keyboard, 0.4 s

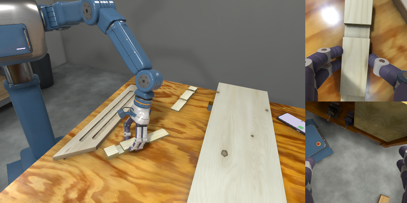R -700 322 295, 40 92 -1, 10 -6 -99, 126, tips 0 -75 146, 12 74 147, -12 74 147. L -60 512 535, -26 94 -23, -54 5 84, 36, tips 0 25 146, 12 -28 147, -12 -28 147. Camera 532, 2 53 85, 100 -4 0

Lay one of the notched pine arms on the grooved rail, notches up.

L> a2 r29 x15 middle 0 2 -1
